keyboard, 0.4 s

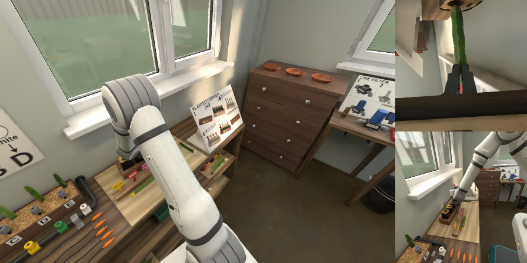R -216 522 670, 30 21 93, -95 0 31, 4. Camera 730, 0 64 77, 100 0 0

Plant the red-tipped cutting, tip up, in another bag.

> f8 x4
